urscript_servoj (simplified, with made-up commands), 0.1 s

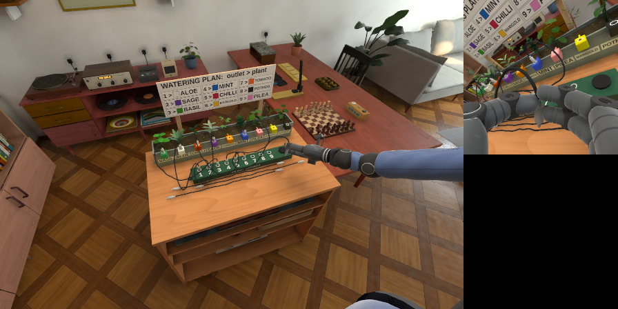R joints 76 71 -120 104 17 1 -153, 805 -385 209, 74 55 -40, 22 -75 -62, 0, tips 0 -14 159, 15 4 160, -15 13 161. Torso joints 904. Base. Camera 134 -22 920, 68 -9 -73, -14 -99 -1
servoj([1.3273, 1.2358, -2.0942, 1.8130, 0.2963, 0.0163, -2.6761])
rq_move(255)
set_thumb([0.000, -0.014, 0.159])
set_index([0.015, 0.004, 0.160])
set_middle([-0.015, 0.013, 0.161])
set_torso([0.904])
set_base([0.000, 0.000, 0.0000])

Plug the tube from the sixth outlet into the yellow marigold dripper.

servoj([1.3189, 1.1994, -2.0798, 1.6973, 0.3535, 0.0904, -2.7362])
set_thumb([0.000, -0.007, 0.155])
set_index([0.015, -0.001, 0.157])
set_middle([-0.015, 0.005, 0.157])
set_torso([0.905])
